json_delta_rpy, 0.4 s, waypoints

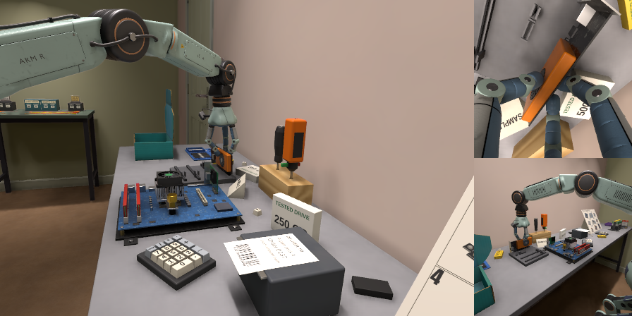R 567 369 85, 7 -1 -100, 100 7 7, 18, tips 0 -21 146, 8 8 148, -17 10 146. Base. Camera 293 -525 303, 33 91 -25, 94 -33 4

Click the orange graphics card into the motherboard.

{"arm": {"position": {"x": -0.5, "y": -0.1, "z": 0.4}, "rotation": {"roll": 0.2, "pitch": 0.5, "yaw": 0.0}, "grip": 0.17, "thumb": {"thumb_x": 0.0, "thumb_y": 31.6, "thumb_z": -19.7}, "index": {"index_x": -33.6, "index_y": -24.2, "index_z": -33.6}, "middle": {"middle_x": 34.8, "middle_y": -20.3, "middle_z": -26.9}}, "base": {"forward": -0.5, "left": -0.4, "turn_left": 0.0}}
